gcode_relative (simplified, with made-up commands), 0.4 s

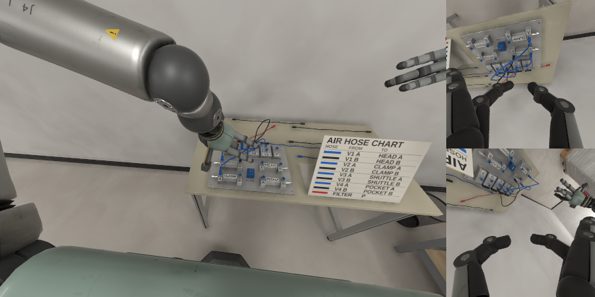R 560 -383 1366, 20 76 -62, -72 54 43, 30, tips 0 -25 129, 23 99 132, 0 23 131, -23 102 129. L 450 45 1194, 46 -12 -88, 25 97 0, 24, tips 0 21 145, 23 -99 132, 0 -20 147, -23 -102 129. Base. Head 6 49. Camera 130 11 1553, 65 6 -76, 10 -99 0

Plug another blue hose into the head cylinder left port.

T1 G91 G1 X-0.3 Y-2.0 Z-0.4 A0.1 B0.1 C0.0 S29.9
T2 G91 G1 X-0.3 Y-1.7 Z0.2 A0.0 B0.0 C0.0 S23.7
T2 M100 (index) 0.0 -1.3 -0.1
M100 (base) 48.4 -89.5 0.1
